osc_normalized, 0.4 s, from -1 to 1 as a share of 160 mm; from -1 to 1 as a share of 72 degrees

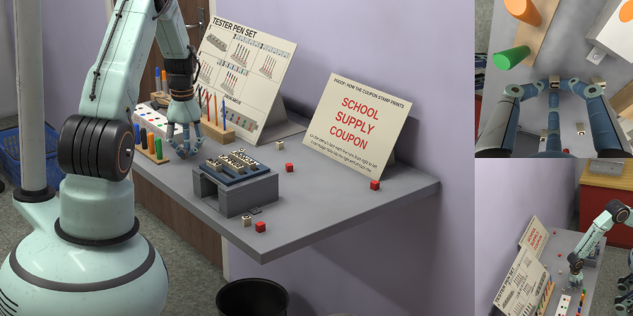R 379 361 27, 0 0 -100, 100 -5 0, 18, tips 0 -17 147, 15 10 147, -14 8 146. Base. Camera -531 -1244 868, 50 75 -43, 82 -57 -4

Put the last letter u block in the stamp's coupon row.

[-0.004, -0.007, 0.013, 0.000, 0.000, 0.000, 1.00, 0.000, 0.071, -0.025, -0.082, -0.053, -0.043, 0.083, -0.043, -0.039, 0.000, 0.000, 0.000]
